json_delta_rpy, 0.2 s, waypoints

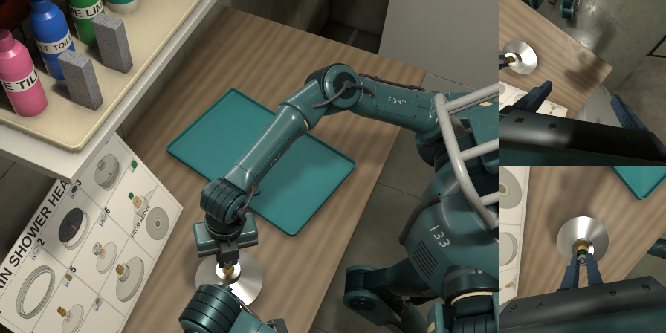R 496 70 109, 1 0 -100, -94 -33 0, 15. L 471 332 261, 0 0 -100, 0 100 0, 110. Base. Camera 382 638 1221, 7 -58 -81, -99 -10 -1

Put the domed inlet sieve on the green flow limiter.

{"right": {"position": {"x": 0.9, "y": -1.1, "z": -3.0}, "rotation": {"roll": 0.4, "pitch": -0.1, "yaw": 0.5}, "grip": 0.00}, "left": {"position": {"x": 0.0, "y": -0.2, "z": 0.0}}, "base": {"forward": -0.6, "left": -0.1, "turn_left": 0.0}}
